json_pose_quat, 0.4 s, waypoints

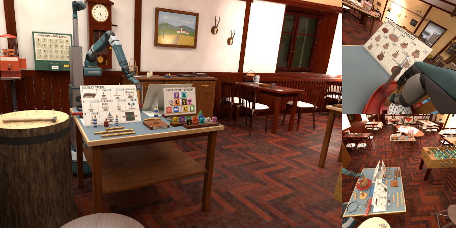R 368 -520 930, 21 -1 -98, 25 -97 6, 16, tips 15 25 125, 15 69 125, 7 42 71. Base. Camera -480 -2679 1311, 48 84 -25, 88 -48 5
{"arm": {"position": [0.368, -0.520, 0.930], "rotation": [0.017, 0.986, 0.128, 0.104], "gripper": 0.016, "thumb": [0.015, 0.025, 0.125], "index": [0.015, 0.069, 0.125], "middle": [0.007, 0.042, 0.071]}, "base": [0.000, 0.000, 0.000]}

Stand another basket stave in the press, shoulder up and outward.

{"arm": {"position": [0.361, -0.517, 0.974], "rotation": [-0.005, 0.989, 0.091, 0.119], "gripper": 0.019, "thumb": [0.015, 0.023, 0.125], "index": [0.015, 0.070, 0.125], "middle": [0.007, 0.042, 0.073]}}
